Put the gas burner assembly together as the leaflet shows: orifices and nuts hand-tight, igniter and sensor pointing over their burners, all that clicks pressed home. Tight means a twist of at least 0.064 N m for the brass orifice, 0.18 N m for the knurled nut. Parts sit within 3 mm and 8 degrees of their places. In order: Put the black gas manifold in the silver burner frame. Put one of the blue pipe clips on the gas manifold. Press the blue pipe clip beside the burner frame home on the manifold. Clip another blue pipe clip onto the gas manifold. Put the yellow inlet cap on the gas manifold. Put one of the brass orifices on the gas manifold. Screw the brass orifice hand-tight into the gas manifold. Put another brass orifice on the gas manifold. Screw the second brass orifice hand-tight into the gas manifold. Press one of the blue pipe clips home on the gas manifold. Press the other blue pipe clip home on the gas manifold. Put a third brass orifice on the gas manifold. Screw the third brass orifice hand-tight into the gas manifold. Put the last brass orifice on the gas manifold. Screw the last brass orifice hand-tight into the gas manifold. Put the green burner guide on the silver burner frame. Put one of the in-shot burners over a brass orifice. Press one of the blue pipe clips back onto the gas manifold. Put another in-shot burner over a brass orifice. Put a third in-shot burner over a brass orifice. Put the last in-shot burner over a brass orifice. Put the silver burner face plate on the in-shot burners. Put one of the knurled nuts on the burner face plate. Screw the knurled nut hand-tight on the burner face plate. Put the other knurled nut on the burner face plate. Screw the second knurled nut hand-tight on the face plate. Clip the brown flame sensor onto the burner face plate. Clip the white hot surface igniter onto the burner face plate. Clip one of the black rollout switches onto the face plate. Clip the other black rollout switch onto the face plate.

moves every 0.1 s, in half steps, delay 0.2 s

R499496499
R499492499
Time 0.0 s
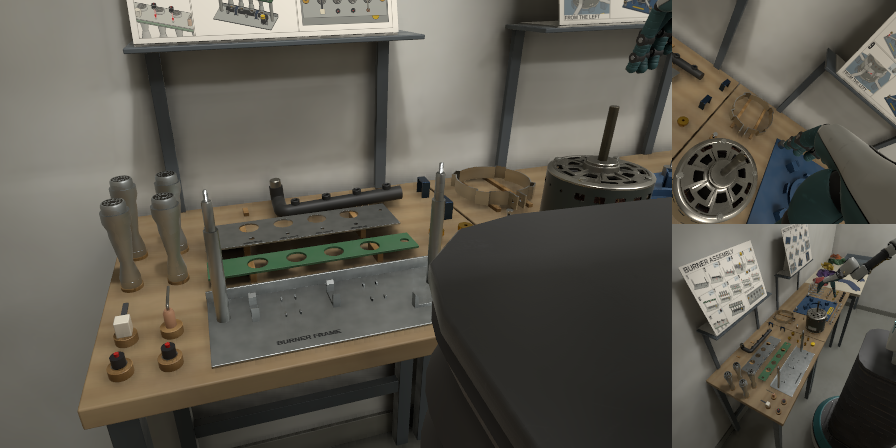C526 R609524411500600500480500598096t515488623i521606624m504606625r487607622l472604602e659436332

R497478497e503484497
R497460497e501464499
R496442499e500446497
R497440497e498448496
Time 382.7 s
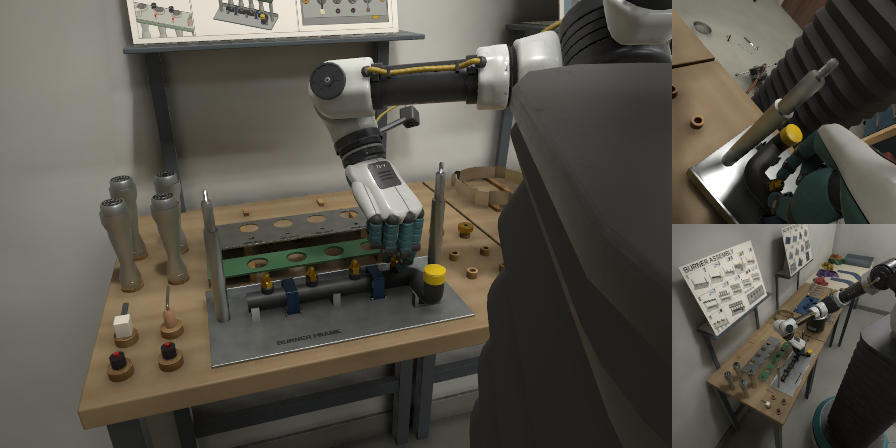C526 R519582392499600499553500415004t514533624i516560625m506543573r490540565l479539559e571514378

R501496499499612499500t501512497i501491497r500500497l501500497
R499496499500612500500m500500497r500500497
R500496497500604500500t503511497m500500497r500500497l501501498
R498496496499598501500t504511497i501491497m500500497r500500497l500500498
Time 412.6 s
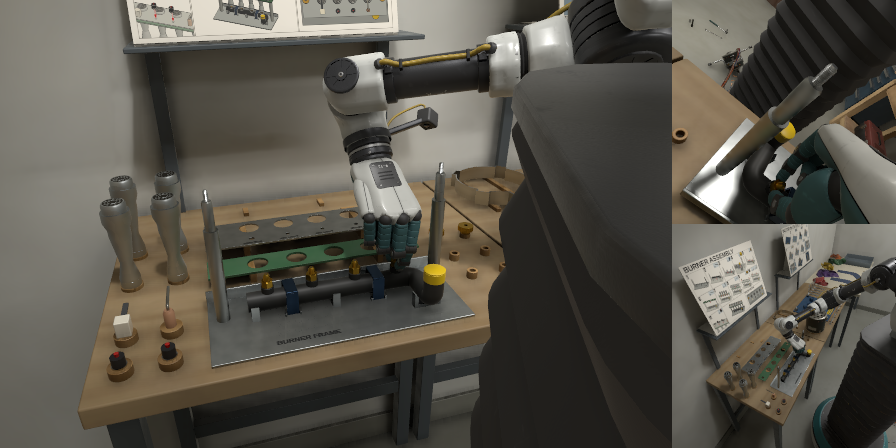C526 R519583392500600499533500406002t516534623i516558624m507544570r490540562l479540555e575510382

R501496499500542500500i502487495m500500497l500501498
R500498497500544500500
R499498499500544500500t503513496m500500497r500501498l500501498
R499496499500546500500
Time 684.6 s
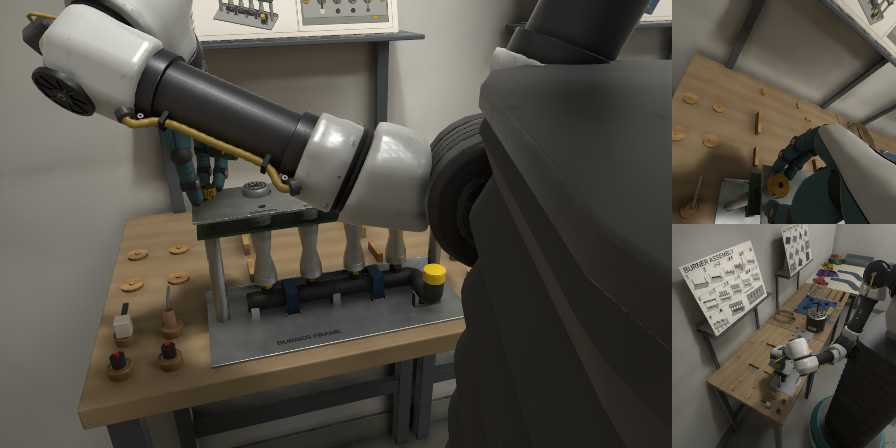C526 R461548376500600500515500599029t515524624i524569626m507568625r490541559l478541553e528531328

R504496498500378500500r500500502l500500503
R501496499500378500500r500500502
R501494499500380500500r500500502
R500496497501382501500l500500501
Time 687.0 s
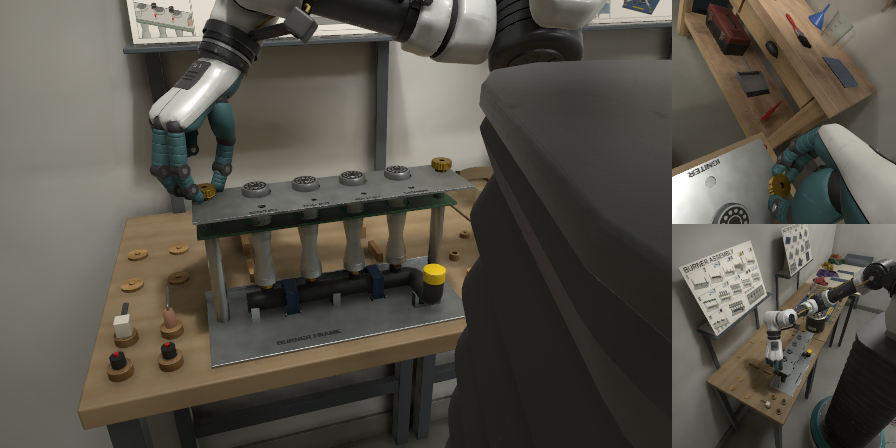C526 R461549376501600500424501435018t514530624i524563625m506564624r490540563l479539556e556509389

R498496496500612500500
R500496497501612501500r500501497l500501498
R500496497503614500500
R500496497501616499500
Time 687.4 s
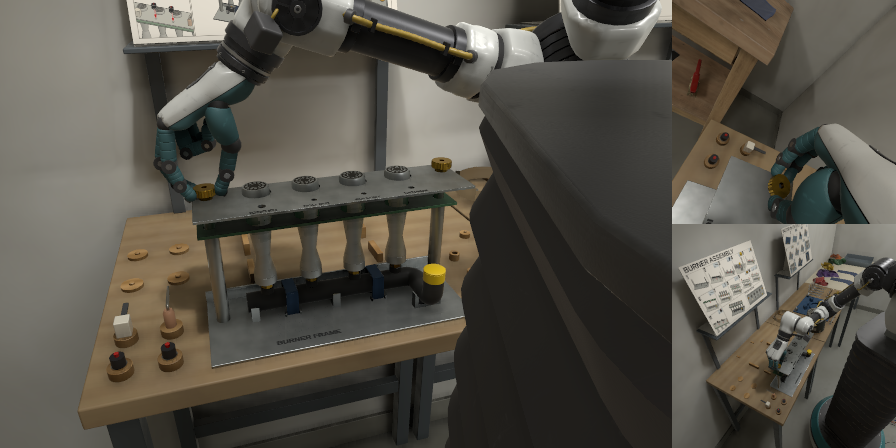C526 R461548376500600500400500501018t513530624i525562625m507563624r490540559l479539554e562521375

R498496496501616499500t504517495m499492497r499501499l500501499
R500496497501620499500
R500496497501622499500
R500496497500624497500i497490497r500502499l500501499
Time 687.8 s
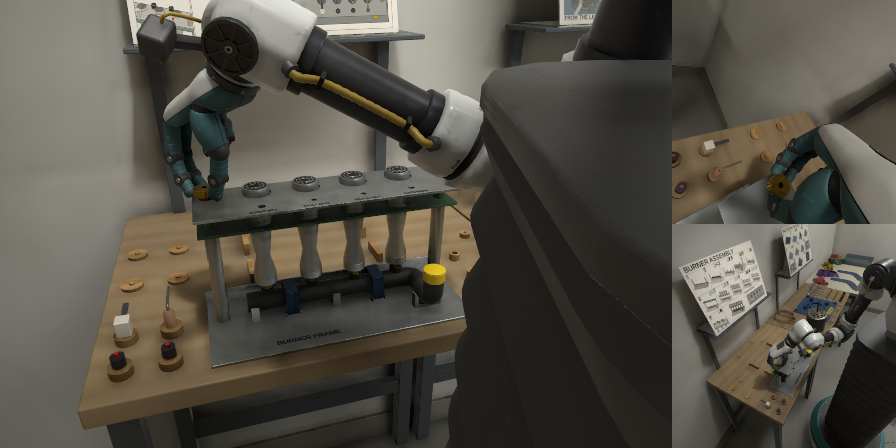C526 R461548376499600499428500569017t514530624i525562625m506563624r490541557l479540552e550534343

R498496496500620497500t503514496i498492497m500494498r500501499
R498496496503582497500t501505499i499497499m500498499l501500500
R500496497503532497500t500499500i501501500m500501500r500499501l500499501
R501496496500470497500t500497500i501503500m500503500
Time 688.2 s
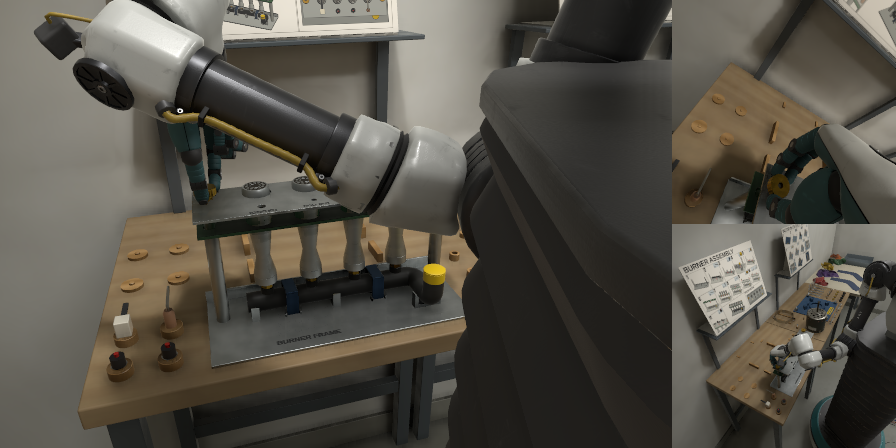C526 R461548376499600499500501600017t515530624i524563625m506563624r490543556l478542551e531532329

R501496496499424499500t500497500i500504500m500504500
R503498497500400500500i500503500
R503496497500392500500
R501496499500392500500i500502500r500500502l501499502
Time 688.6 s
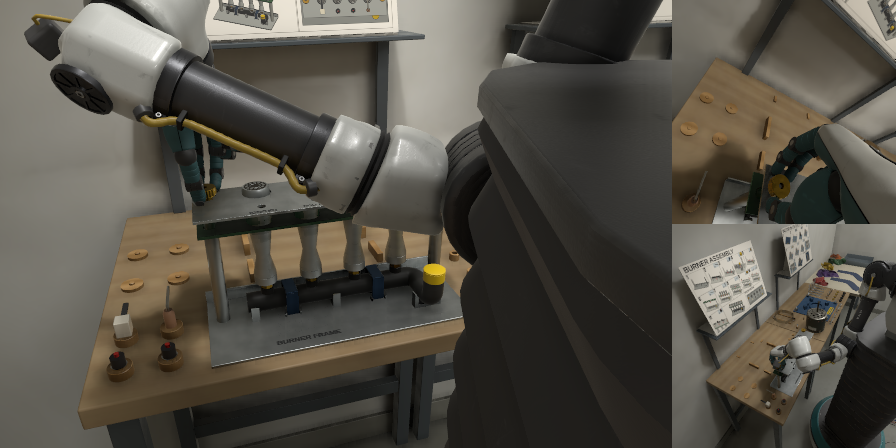C526 R461548376500600500493500600024t515527624i525565625m506566625r490541557l478541552e532533329

R501496499500392500500i499502500r500498503l501498503
R501498499500392500500i499501500r500499505l501499505
R500498497500392500500m500501501
R501498496499390501500r500500502l500500503
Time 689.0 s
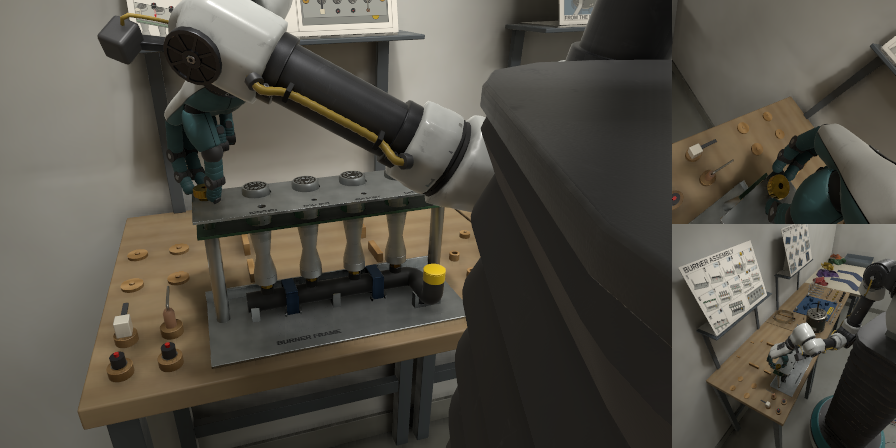C526 R461548376501600500429500570027t515526624i524568625m506567625r490541559l478540554e548534342

R501498496497396500500t500505500i500495500m500496500r500500504l500500503
R501496496497430500500m500495500
R500496497497476500500t500505500i500495500m500495500
R498498496497532500500t500499500i500499500m501500500
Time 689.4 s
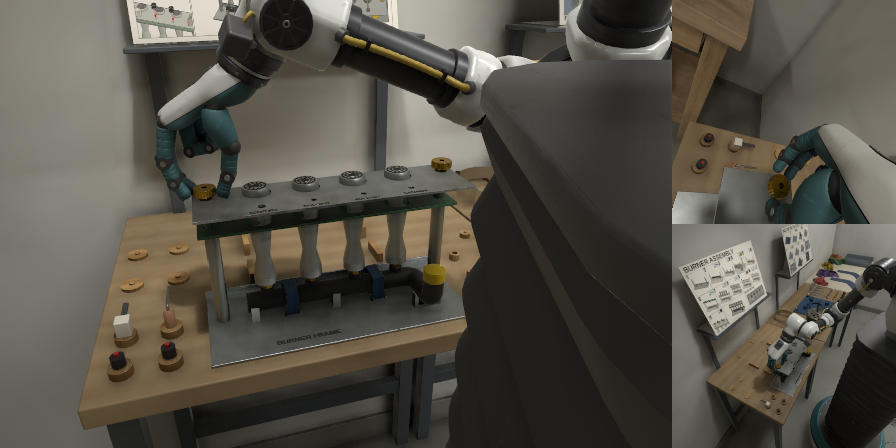C526 R461548376500600501400500506025t515527624i524567625m506567625r490540563l478539558e562523372

R498498496500576500500t501506498i499496499m500497498
R498500496500602500500t502514496i499493498m500494497r500500497l501500497
R500498497501610499500t502519494i499492497m499491496
R499498499501610499500r500500497
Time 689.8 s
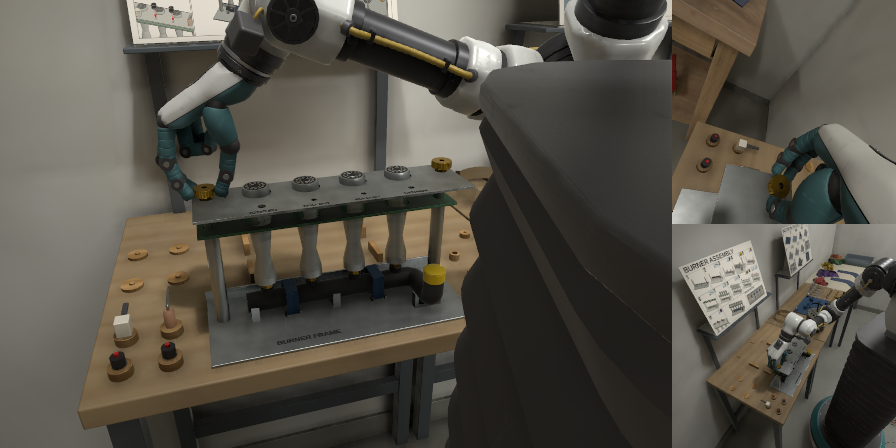C526 R461548376500600500401500515020t514529624i524564626m506565625r490540566l478539559e561525369

R499498499501610499500t503517495i498491498m500491497r500500497l501500498
R499498499501610499500l501501498
R500498500501610499500r500500497l500500498
R501498499501610499500r500500497l500500498
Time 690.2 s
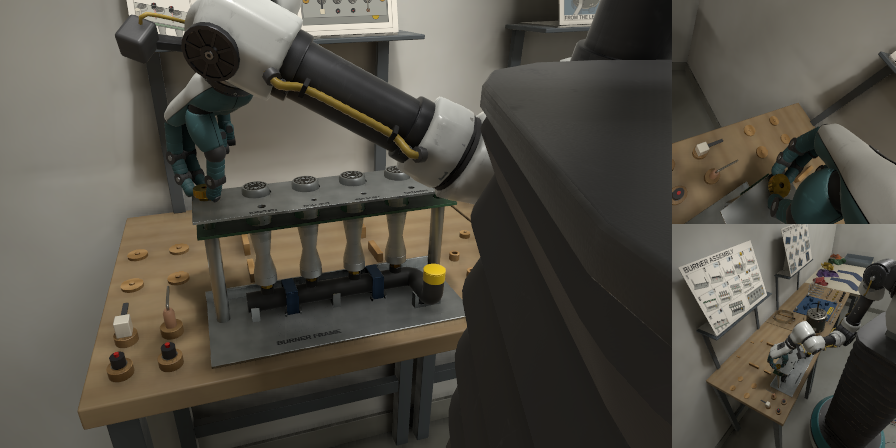C526 R461548376499600500436500577017t514531624i524563625m506564625r490540562l479539556e547535339

R501498499501604499500
R500498497501572499500t503512497i499494498m499494498r500501498l500501498
Rr500501498l500501498
R503498497t505514496m500493497
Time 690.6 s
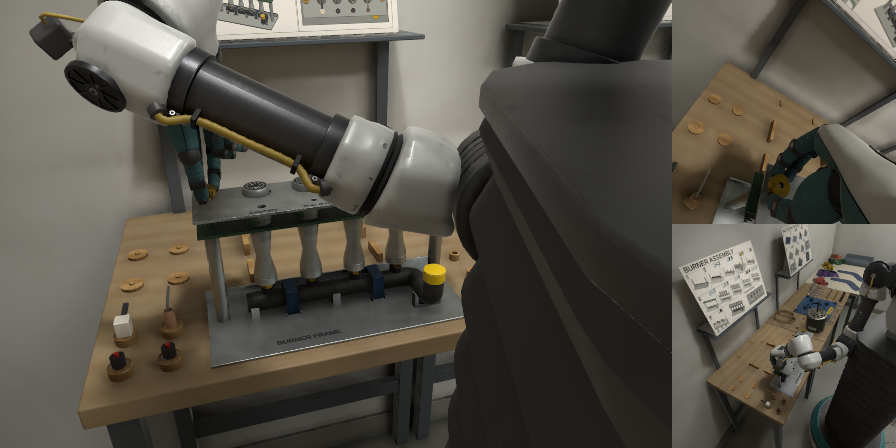C526 R461548376499600500502500600018t514531624i524563626m507564625r490540559l479540553e531532329

Rt505517495i498494498m500492497r500501499l500501499
Rt506518494i498493497m500491496
Rt503510497i499496498m499495498
Rt500501500i500499500m500499500r500499500l500499500
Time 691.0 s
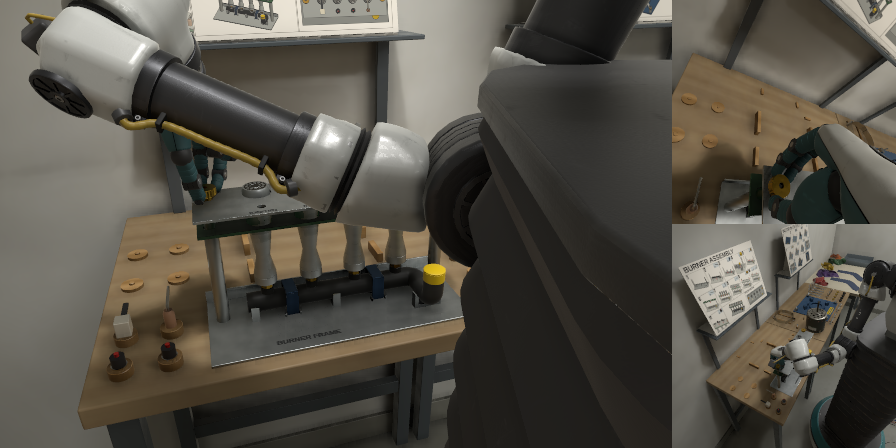C526 R461548376500600501517500599018t513530624i524562625m506564625r490541557l478541552e527531328

R503496497500502500500t500497500i500502500m500502500
Rt500496500i500504500m500504500
Rt501492500i500508500m500507500r500500502l500500502
Rt501494500i499508500m500505500r500501504
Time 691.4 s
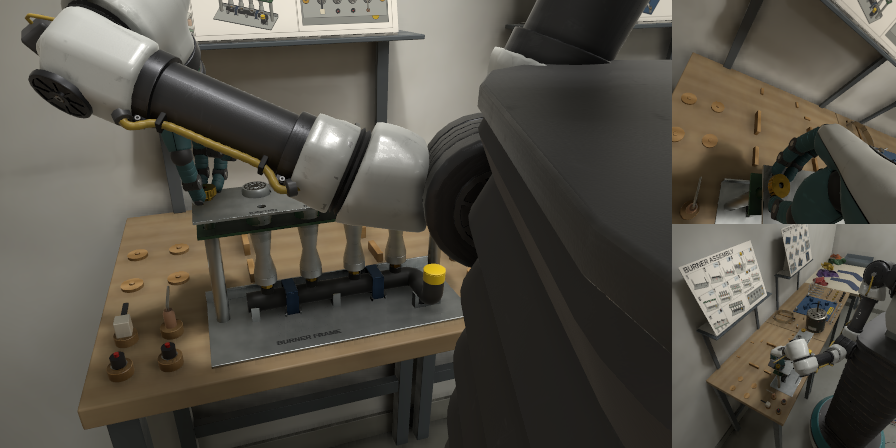C526 R461548376500600500517500599021t513529624i524564625m506566625r490541557l478541551e527531328

Rt502496500i499504500r500500505l501499505
Rr500500503l501499503
Ri500499500r500500502
Rr500500502l500500502
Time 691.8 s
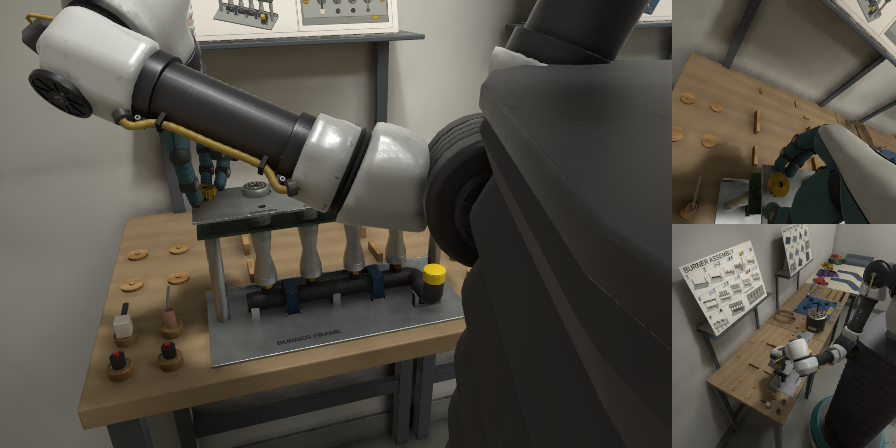C526 R461548376500600500517500598035t514522624i523572625m506572625r491541561l478540555e527531328

hold
Rr499500502
Rr499500502l500500502
R501498499500494500500r500500502
R501498499500462500500
R501498499500422500500
R501496499500394500500
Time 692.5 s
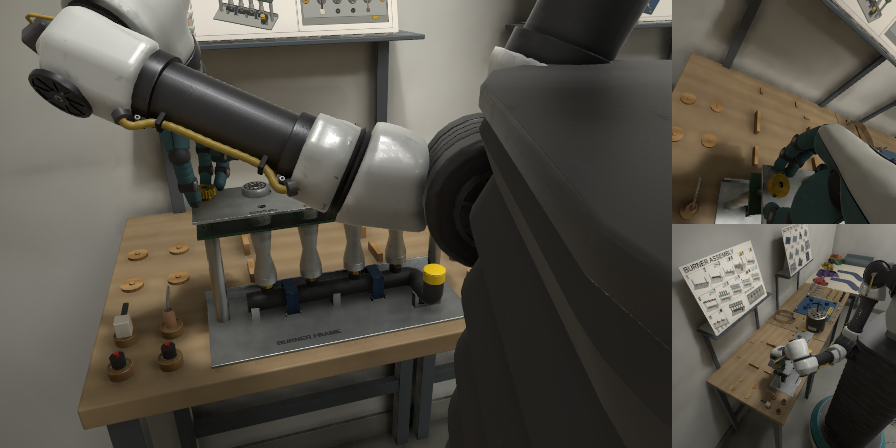C526 R461548376500600500516500599035t515522624i524571625m506572625r490540565l478539559e527531328

R504496498500386500500
R503496500500384500500
R501496499500384500500
R500496497499386501500
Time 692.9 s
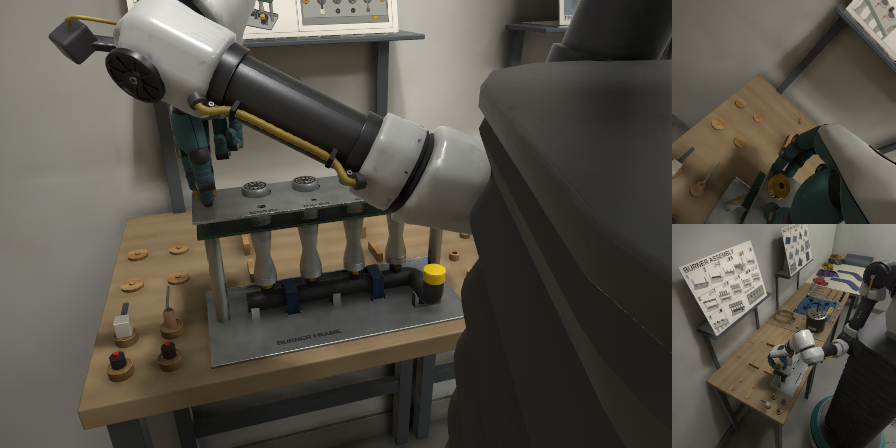C526 R461548376501600500458500591035t515522624i524571625m506572625r490540566l478539559e540534333

R498496496499388501500
R500496494499390501500
R500496494499390501500t500502500i500498500m500498500
R501498496497392500500t501505499m500497499
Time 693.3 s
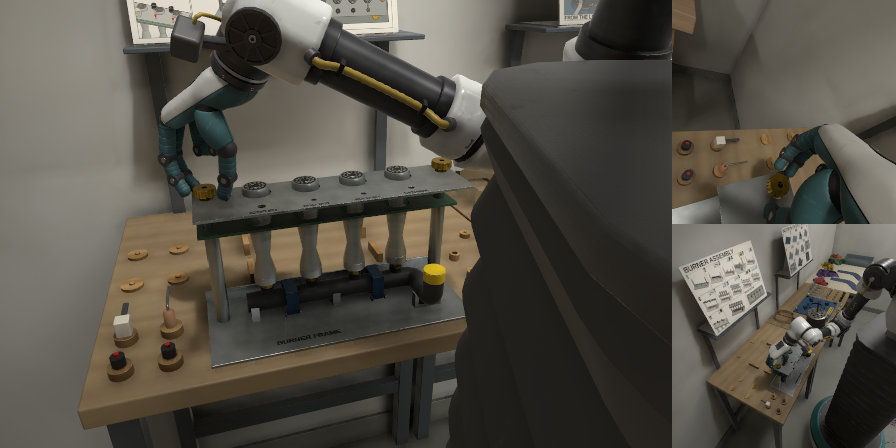C526 R461548376501600501407500536035t515522624i524571625m506572625r490540566l478539559e557530358

R499498499497396500500t500500501i500499500m500499500
R497496500497416500500t501507499i500496499m500496499
R496494499497454500500t502520495i499489498m500490497r500500498l501500498
Rt500505499i500498500m500498500r499500500l501500500
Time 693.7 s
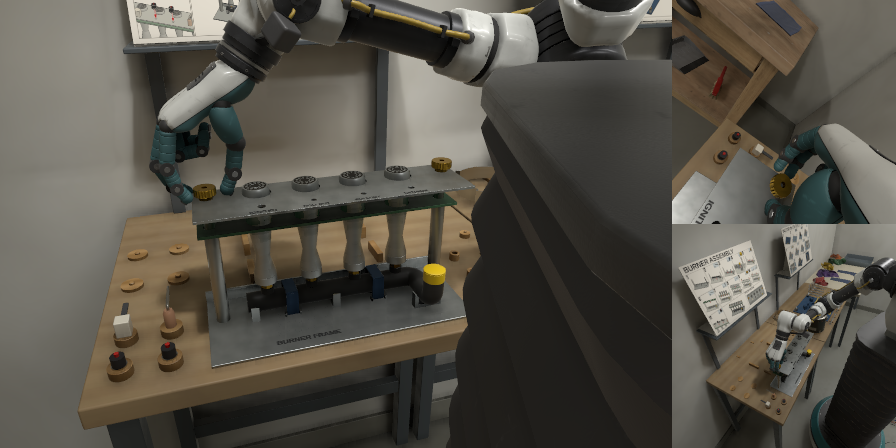C526 R462549376501600501406501465030t515525624i524570625m506570625r490540566l478539559e562513385

Rt499495501i500503501m500503501r500500501
Rt500509498i500497499m500497499r500500501
Rt502525491i499488496m499488496r500500497l500500498
Rt504536484i498482494m499483493r500500497
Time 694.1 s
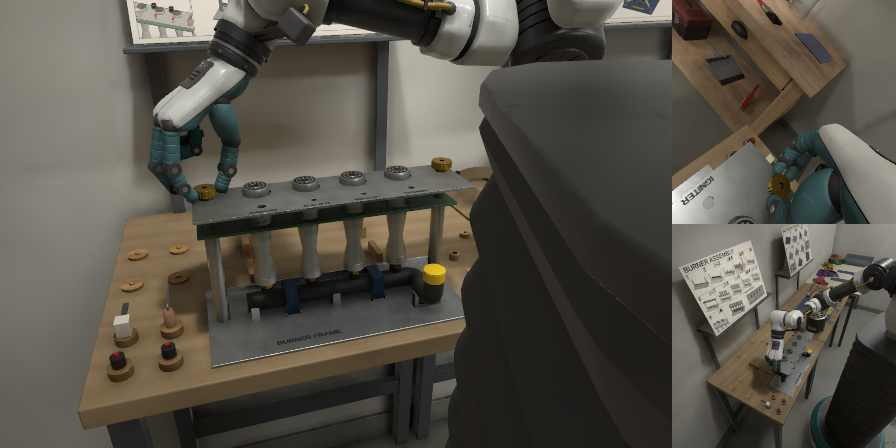C526 R461548376500600500415500447023t516528624i523566625m506567624r490540565l479539559e559509389

Rr500500497l501500497
Rt504535484i497484495m500484493r500500497l501501498
Rl501501498
Rr500500497l500500498
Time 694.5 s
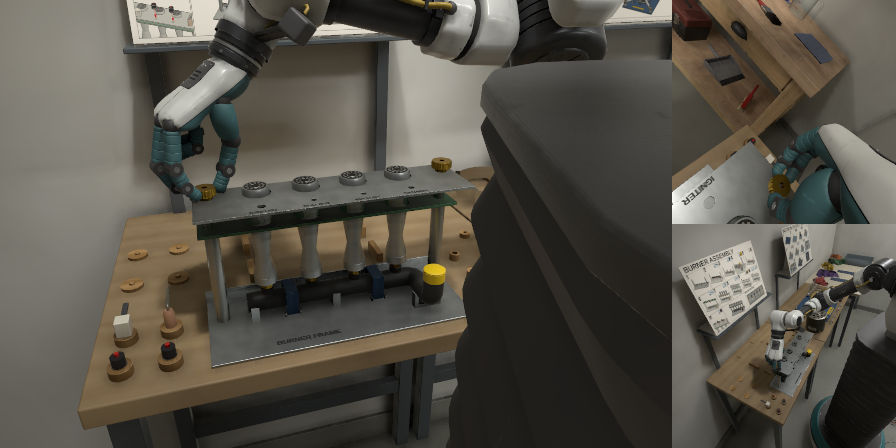C526 R461548376500600500415500447016t515532623i524563624m506564624r490540563l479539557e559509389

Rt505535483i498484494l500500498
Rr500501497l500500498
R498498496500504500500
R498498496500524500500r500501498l500501498
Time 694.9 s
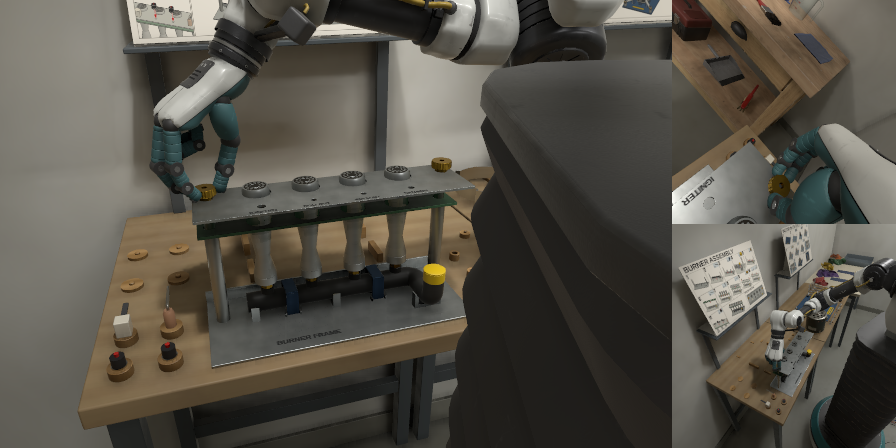C526 R461548376500600500415500447016t515531623i524562625m506564624r490540559l479540554e559509389

R498498496500544500500
R498498496501558501500
R497498497501562501500m499483492r499501499l500501499
R497498497500564500500
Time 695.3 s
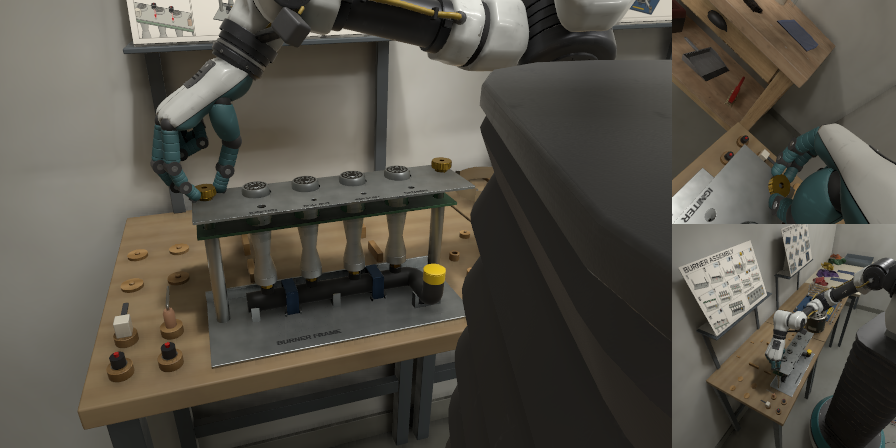C526 R462548376500600500407500463016t513532623i524562624m507564624r490541557l478541552e561510388

R496498499500564500500t510535483m498482492r499501499
R497498500501564499500
R497498500501562499500t513535483m498481491r500501500
R497498500501550499500
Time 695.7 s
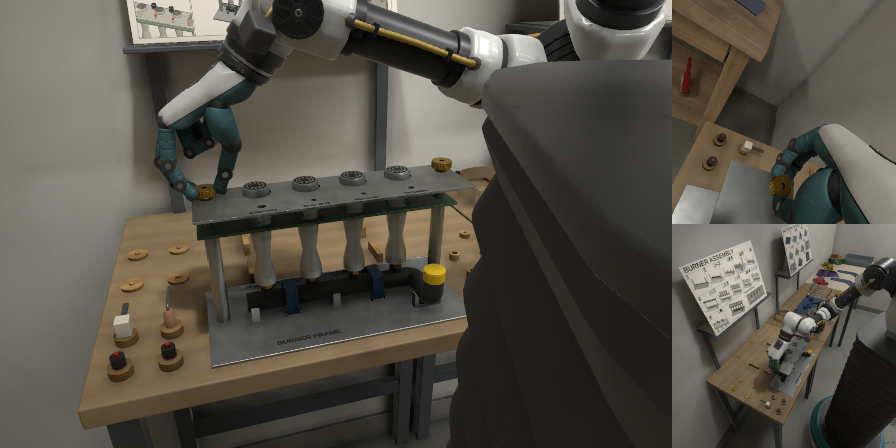C526 R461548376500600499400500503016t509532623i524561624m506565624r490542556l478542551e563520376

R499498501503536500500
R497498503503526500500
R499498504501524499500t512534483
R499498504501522499500
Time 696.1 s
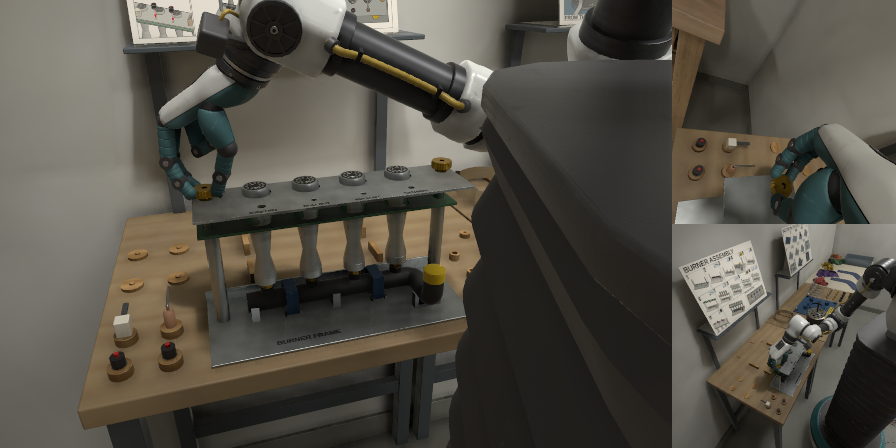C526 R461548375500600500405500532015t512533623i525560624m505565624r490543556l478542551e559529361

R499498504501522499500
R499498504501524499500
R500498503501524499500
R500498503503524500500t513535483m500480491
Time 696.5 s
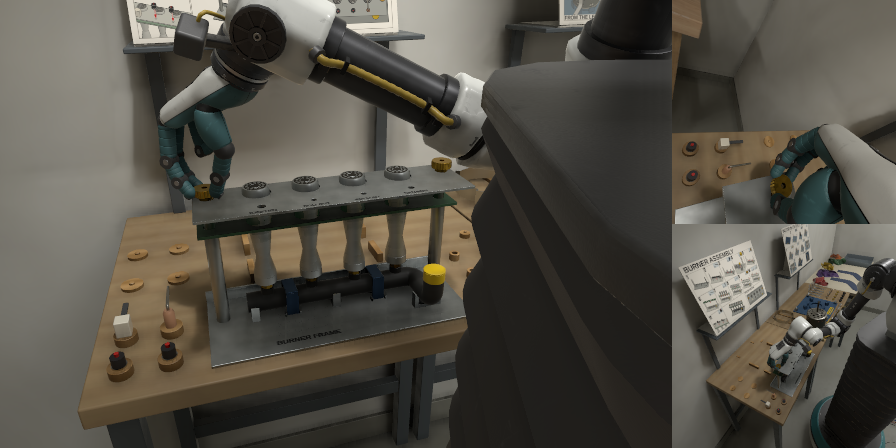C526 R461548375500600500410500544015t512532623i525559624m505565624r490543556l478542551e556531355

R500498500500494500500
hold
Rt511537482i496485494m501477490
Rt494522489m501480492
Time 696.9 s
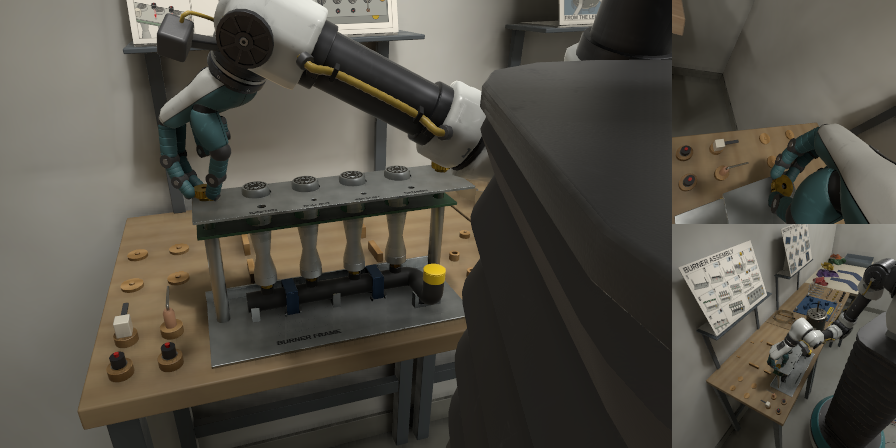C526 R461548375500600500414500551014t515533623i525559624m504565625r490543556l478542551e554533351

Rt492515492i497485494m499482492
R504496493500500500500t492515492i498483494m498483492
Rm500483492
Rt494516491i498482493
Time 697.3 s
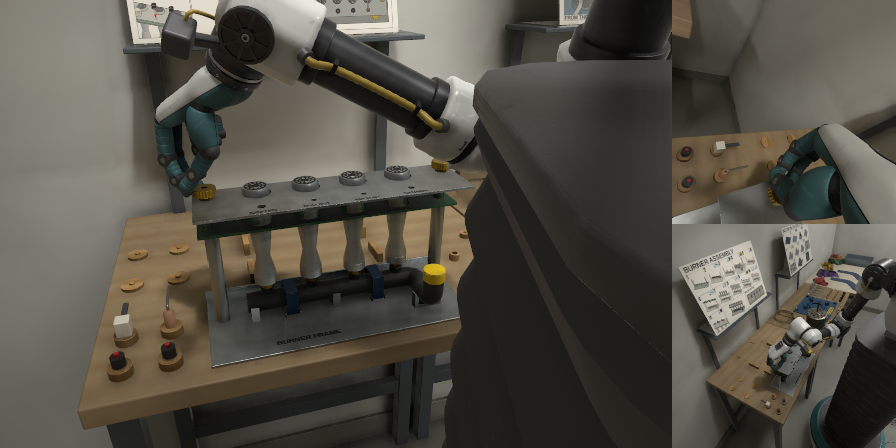C526 R460548376499600499411500546000t527553616i522559624m505559624r490543556l478542551e554532353

Rt494517490i496481492m501482491
Rt497517490
Rt496511494i496484494m503486493r500500501l500499501
Rt492494502i498496498m504497497r500499502l500500503
Rt489475507i500508500m504510501r500498505l501498506
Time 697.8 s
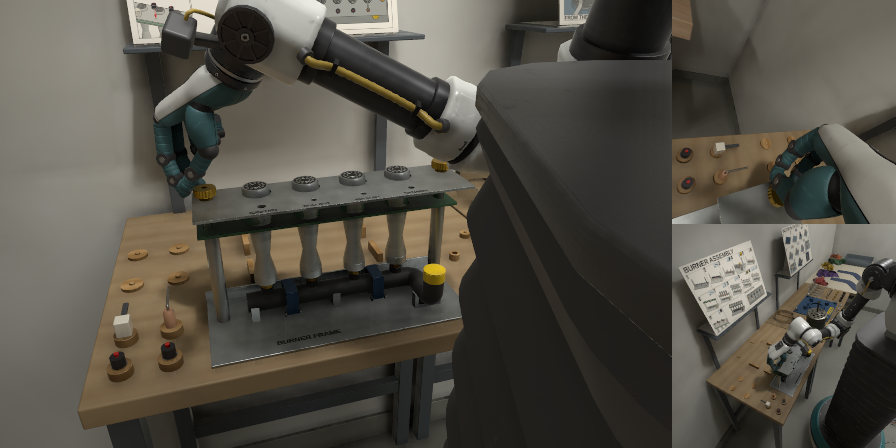C526 R459548376499600500411499546000t526554617i524559625m502556624r490543556l478542551e554532353

Rt489469507i501512500m503514501r500498508l501498507
Rt488465508m502514501
Rt488464506m501507500r500499504l500499503
Rt486462505r500500502
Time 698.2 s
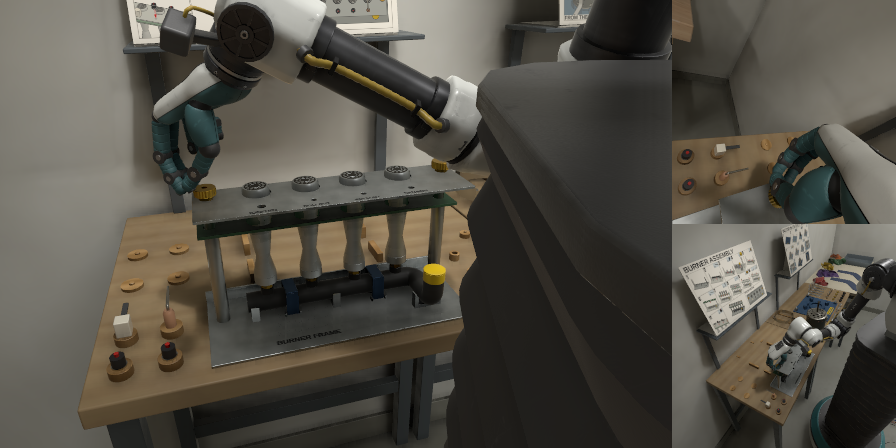C526 R459547375498600499411499546000t524550617i523563625m506563625r490541560l478540555e554532353

Rt492481500m500499500
Rt501503500
Rt504512500
hold
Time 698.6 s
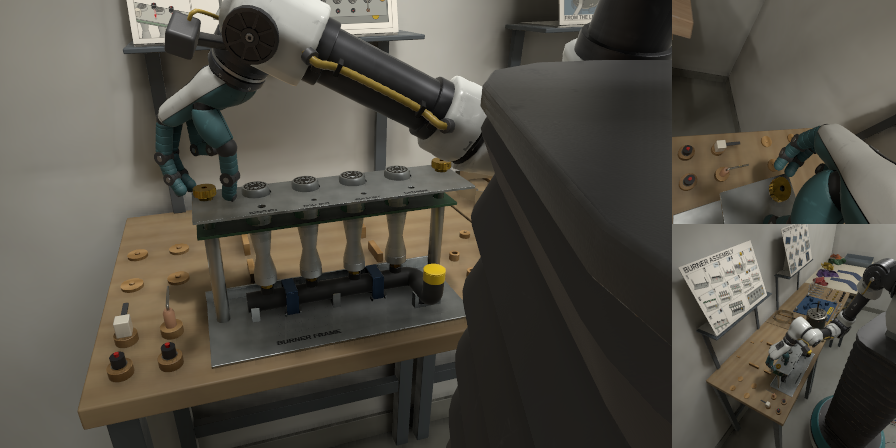C526 R461548376499600499411500546047t510509624i524571625m507572625r490540566l478539560e555532353

Rt502506500
hold
hold
hold
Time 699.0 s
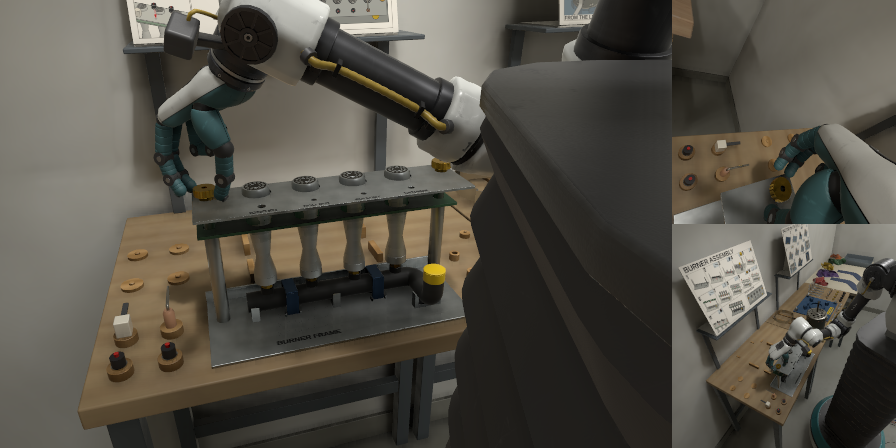C526 R460548375499600499411500546036t514520624i524571625m507572625r490540566l478539560e555532353

hold
R507498498501500499500
R513500501501494499500
R511500503501460499500
R504498501501422499500t500504500i500497500m500497500
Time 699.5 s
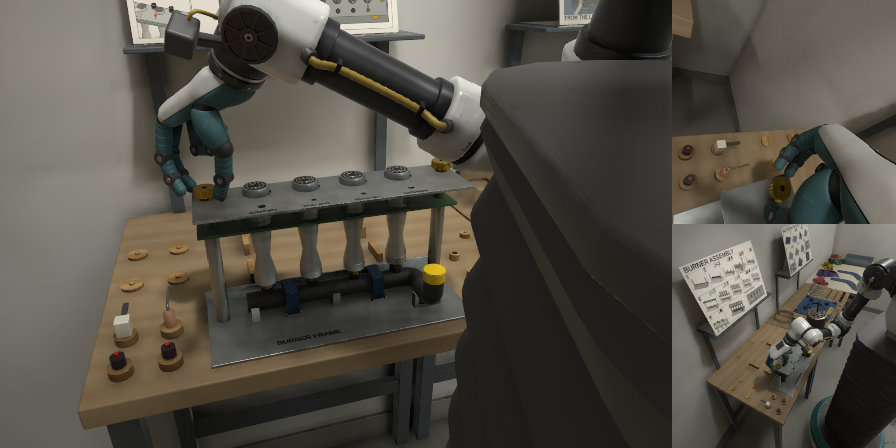C526 R461548376500600500411500546034t515522624i524571625m507572625r490540566l478539560e555532353

R501496499500396500500t501508499i499497500m499496499r500500499l501500499
R500496497497392500500t500502500i500498500m500497500r500499500l501500500
R500496497497424500500t501508498i499496499m500496499r500500499l500500499
R498496496497464500500t502519494i499490497m500490496r500500497l500500498
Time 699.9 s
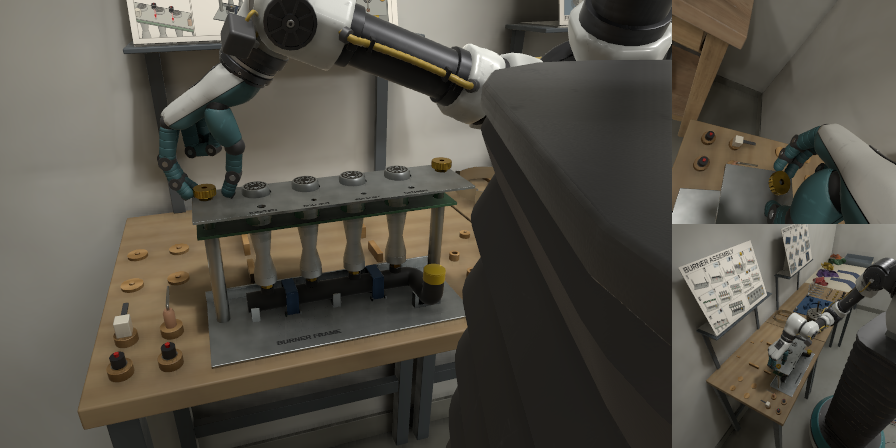C526 R462548376501600501400501506029t515525624i524569625m507569625r490540566l479539559e563522373

Rt502522493i499488497m499488496l501500497
Ri499489497r500500497l501501497
Rt503529487i498484495m500485494r500500497
Rm500485493l500500498
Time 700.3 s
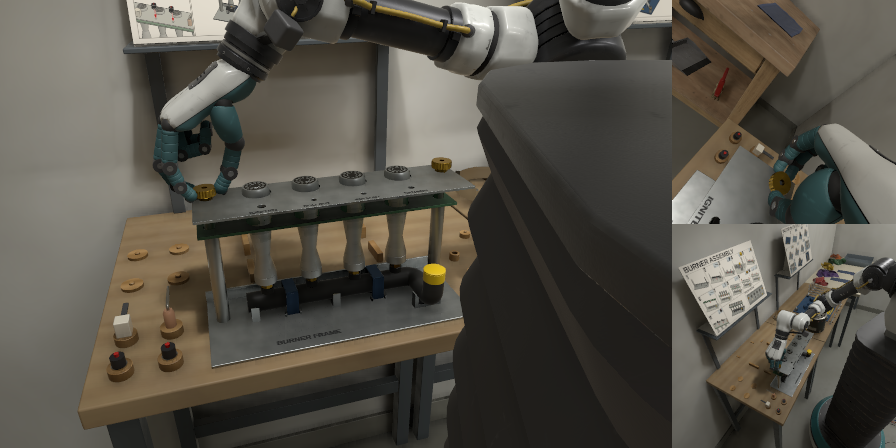C526 R462549377501600500404501472018t516533622i523567624m506566624r490540563l479539557e563512385

Rt504531485i498481494m500481492r500500497l500500498
Rl500501498
Rr500501497l500501498
Rt503531485l500501498
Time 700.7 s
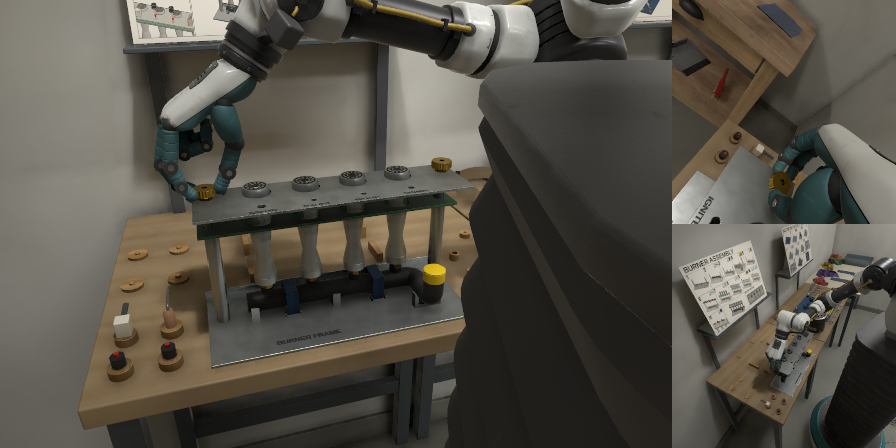C526 R462548377501600500404501472016t516534622i524566625m505566624r490540560l479539554e563512386

R503496494
Ri496482494r500501499l500501499
hold
R503496494500506500500
R503496494500528500500i497481493r499501499
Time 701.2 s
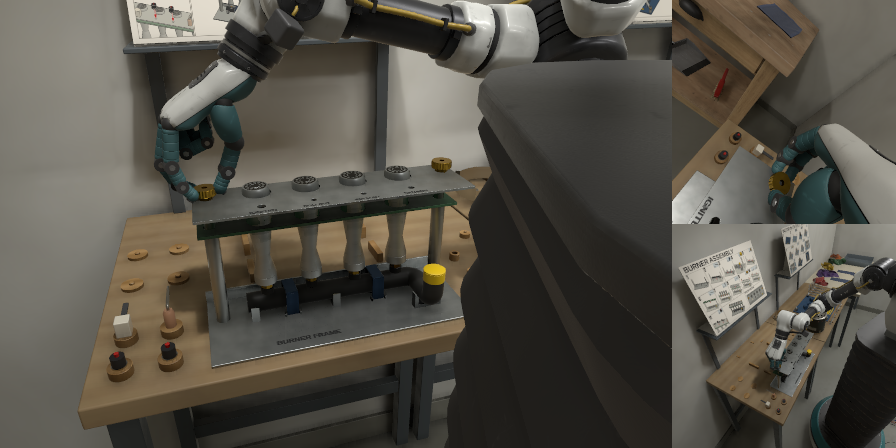C526 R462548377500600500404500472016t516534623i525565625m506566625r490541557l478541552e564512386

R501498493500548500500
R503498494500558500500
R501496496501560499500
R501498499501560499500
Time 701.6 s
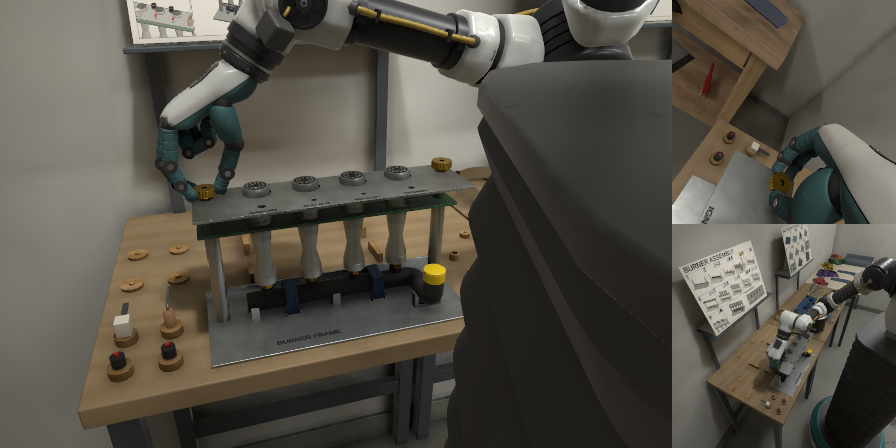C526 R462548376500600500401500483016t515534622i524565625m506566625r490542556l478542551e564516381

R501498499501562499500t510531485i496483494m499479491r500501499
R503496500501562499500
R503496500501556499500t515531485i496485494m498478490
R503498503501542499500
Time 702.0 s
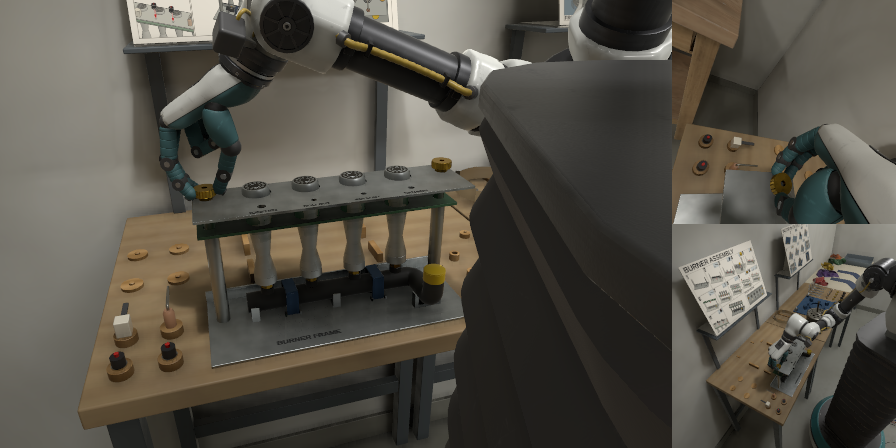C526 R462548376500600499403500526015t508535622i525563624m507567625r489542556l478542551e561527364

R503498500500484500500t519531484
R503496500
Rt519532484i497482494m499482492
Rt515531484i497479493
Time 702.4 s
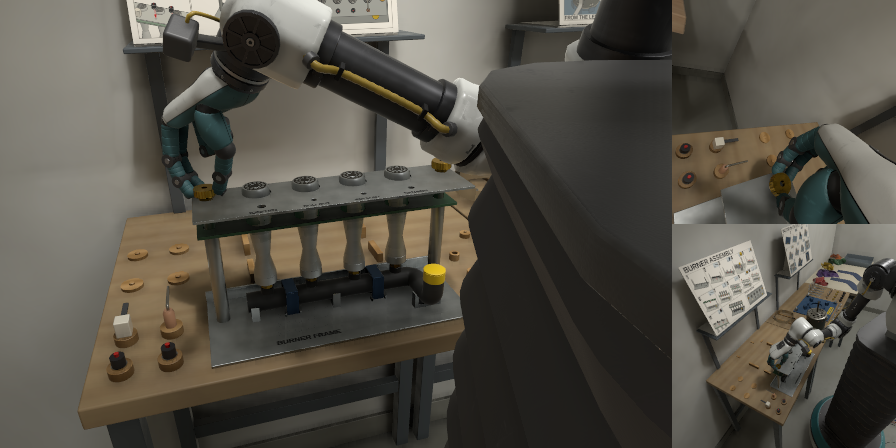C526 R462548376500600499411500546014t507535622i524564625m506565625r490543556l478542551e557531355

hold
Rt508518493i497487496m501492496
Rt500501500i499499500m501501501
Rt499498500i499502500m501504501
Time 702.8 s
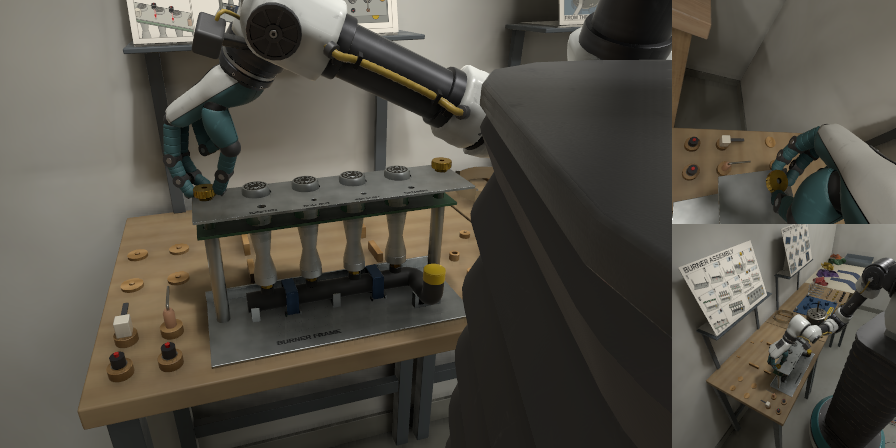C526 R462548377500600500407500537013t513536622i526567626m504561624r490543556l478542551e559530359

Rt500496500i499504500m500505500
Rt502491500i499506499m501507499r500499502l500500501
Rt503489502i499505500m501506500r500498504l501498503
Rt502492502i499500500m502505500r500499503l501497504
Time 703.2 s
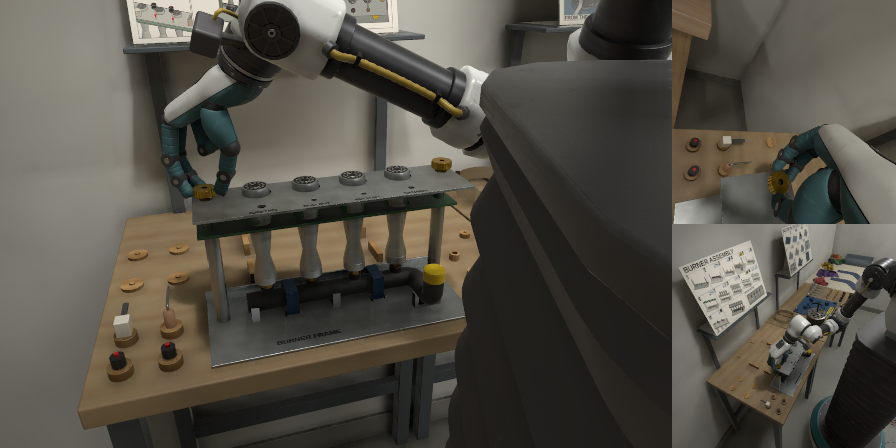C526 R462548376500600499407500537021t511532622i525569626m505567625r490543556l478542551e558530359

Rm501502500r500499506l501499505
Rt501499500m500499500l500500503
Rt501500500l500500503
Rr500500502
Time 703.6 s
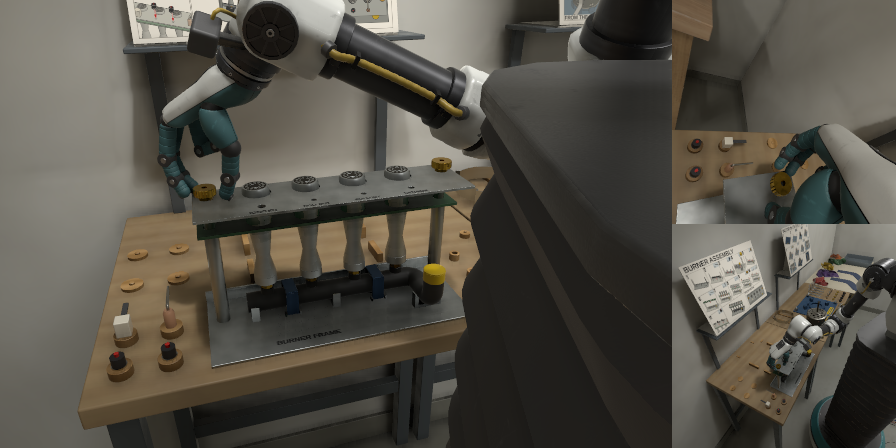C526 R462548375500600499407500537035t514522624i524572625m507574625r490541561l479539556e558530359

Rr500500502l500500502
Rl501500501
Rt500503500i500497500m500496500r500500501
R496498496t501508499i500496500m500497500
R491498495503500500500t500502500
R491498495t500503500i500495500m500501500
